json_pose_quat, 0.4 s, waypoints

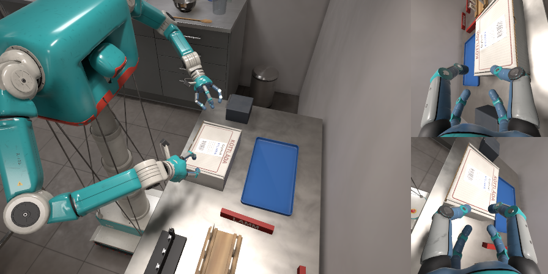R 435 -146 166, 30 73 -62, 92 -40 -1, 44, tips 0 -29 123, 29 0 123, 0 29 123, -29 0 123. L 424 187 169, 61 -62 -49, -79 -54 -30, 55, tips 0 34 123, 34 0 123, 0 -34 123, -34 0 123. Base. Camera 641 -674 915, -19 66 -73, 96 27 0
{"right": {"position": [0.435, -0.146, 0.166], "rotation": [0.245, -0.753, -0.492, -0.362], "gripper": 0.044, "thumb": [0.000, -0.029, 0.123], "index": [0.029, 0.000, 0.123], "middle": [0.000, 0.029, 0.123], "ring": [-0.029, 0.000, 0.123]}, "left": {"position": [0.424, 0.187, 0.169], "rotation": [0.111, 0.728, -0.465, 0.491], "gripper": 0.055, "thumb": [0.000, 0.034, 0.123], "index": [0.034, 0.000, 0.123], "middle": [0.000, -0.034, 0.123], "ring": [-0.034, 0.000, 0.123]}, "base": [0.000, 0.000, 0.000]}

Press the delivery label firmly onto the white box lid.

{"done": true}
